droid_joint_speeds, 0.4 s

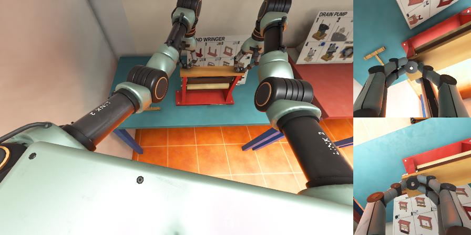R joints 71 -3 39 -1 -109 -87, 693 -208 258, -1 0 -100, 1 100 0, 19, tips 0 -19 145, 12 18 146, -12 17 146. L joints 68 -17 43 -6 -111 86, 666 73 258, -1 0 -100, -29 -96 0, 19, tips 0 19 145, 12 -17 146, -12 -18 147. Torso joints 749. Base. Camera 121 12 692, 48 9 -87, 19 -98 0

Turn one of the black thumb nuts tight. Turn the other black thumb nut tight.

[-0.03, 0.00, 0.05, 0.00, -0.02, 2.10, 0.97, 0.000, 0.000, 0.000, 0.000, 0.000, 0.000, 0.000, 0.000, 0.000, -0.03, -0.01, 0.05, -0.02, -0.02, -2.10, 0.96, 0.000, -0.003, -0.001, 0.000, 0.003, -0.001, 0.000, 0.000, 0.000, 0.000, 0.000, 0.000, 0.000]
